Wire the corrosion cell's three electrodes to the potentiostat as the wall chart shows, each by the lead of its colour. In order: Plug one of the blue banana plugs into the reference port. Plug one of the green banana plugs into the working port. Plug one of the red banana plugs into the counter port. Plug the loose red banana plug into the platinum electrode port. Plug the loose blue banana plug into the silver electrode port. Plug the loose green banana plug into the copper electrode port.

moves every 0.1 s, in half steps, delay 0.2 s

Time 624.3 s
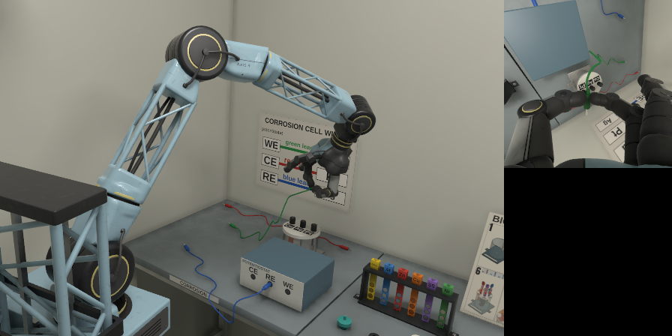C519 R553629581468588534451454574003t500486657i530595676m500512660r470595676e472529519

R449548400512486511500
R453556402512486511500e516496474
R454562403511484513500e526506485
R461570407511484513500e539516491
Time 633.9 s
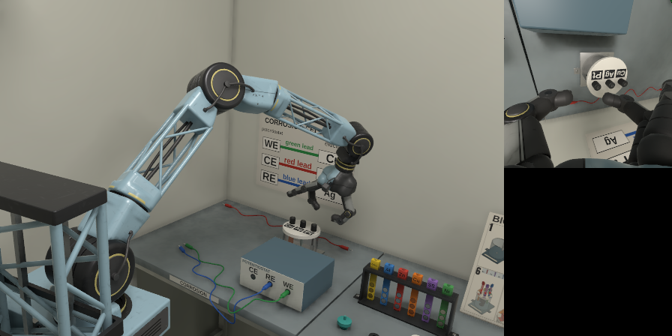C519 R571658604481596519425473560048t500463658i530624657m500534660r470624657e483552545

R574568569490502481500
R574574565492504482500
R571578563493502483500
R566576551496502486500e557608512
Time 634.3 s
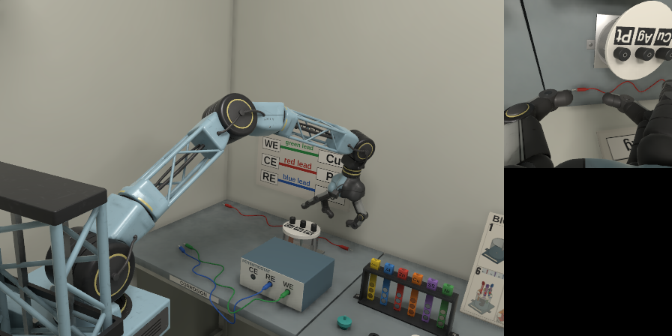C519 R587671620493599511423488563048t500463658i530624657m500534660r470624657e491573557

R555572541
R537556524502500496500
R521542511
R510524503
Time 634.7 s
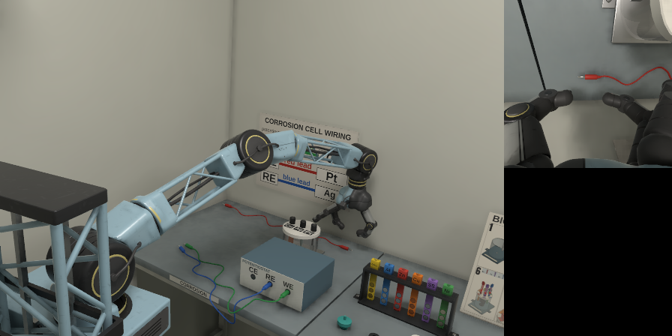C519 R600686630501600508423496564048t500463658i530624657m500534660r470624657e503597560

R505512498
hold
hold
R501510498500502500500
